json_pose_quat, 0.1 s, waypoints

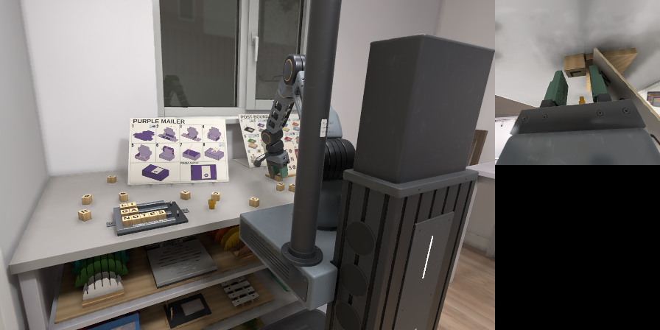R 502 -175 776, 5 -34 -94, 99 16 0, 38. Base. Camera -454 525 1119, 85 -47 -26, -48 -88 3
{"arm": {"position": [0.502, -0.175, 0.776], "rotation": [0.132, 0.638, 0.751, -0.113], "gripper": 0.038}, "base": [0.000, 0.000, 0.000]}

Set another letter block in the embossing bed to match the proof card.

{"arm": {"position": [0.502, -0.175, 0.771], "rotation": [0.129, 0.642, 0.748, -0.110], "gripper": 0.024}}
